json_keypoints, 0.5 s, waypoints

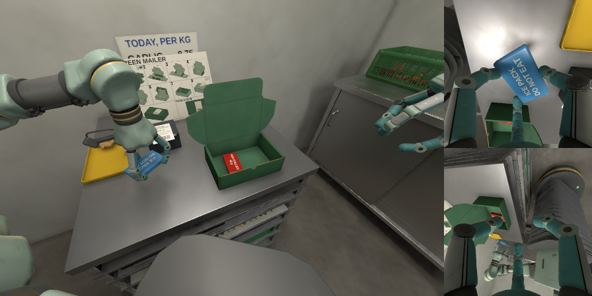R 464 -287 1090, 0 50 -87, -100 0 0, 60, tips 0 -38 147, 33 19 147, -33 19 147. L 378 283 958, 0 1 -100, 35 94 1, 69, tips 0 48 147, 34 -21 146, -34 -21 146. Base. Head 11 41. Camera 107 17 1302, 73 15 -66, 20 -98 0
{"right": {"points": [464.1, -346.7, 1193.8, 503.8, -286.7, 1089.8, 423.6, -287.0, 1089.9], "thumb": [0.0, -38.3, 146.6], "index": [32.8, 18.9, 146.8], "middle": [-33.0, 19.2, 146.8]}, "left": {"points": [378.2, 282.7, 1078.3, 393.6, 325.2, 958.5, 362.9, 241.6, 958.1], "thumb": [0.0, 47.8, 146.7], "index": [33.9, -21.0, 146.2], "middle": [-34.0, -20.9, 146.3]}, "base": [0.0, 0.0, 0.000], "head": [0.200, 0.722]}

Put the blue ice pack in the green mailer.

{"right": {"points": [464.0, -347.3, 1193.6, 503.8, -287.2, 1089.6, 423.5, -287.5, 1089.7], "thumb": [0.0, -38.2, 146.6], "index": [32.4, 19.5, 146.7], "middle": [-33.3, 19.6, 146.6]}, "left": {"points": [383.3, 144.3, 1084.1, 382.1, 180.8, 964.0, 385.5, 107.0, 964.2], "thumb": [0.0, 33.8, 144.6], "index": [31.9, -11.0, 145.2], "middle": [-32.0, -11.0, 145.3]}}
